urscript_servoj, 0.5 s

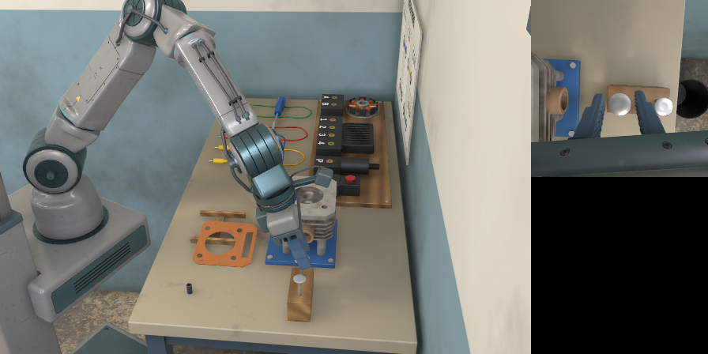R joints 49 36 -55 99 54 54 110, 112 -567 933, 18 -28 -94, -83 -55 0, 35. Torso joints 434. Base. Camera -614 -989 1619, 70 48 -53, 55 -84 -3
servoj([0.8628, 0.6328, -0.9657, 1.7365, 0.9431, 0.9409, 1.9137])
rq_move(174)
set_torso([0.434])
set_base([0.000, 0.000, 0.0000])

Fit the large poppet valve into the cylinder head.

servoj([0.8637, 0.6342, -0.9638, 1.7377, 0.9446, 0.9387, 1.9118])
rq_move(255)
set_base([0.000, 0.000, 0.0001])
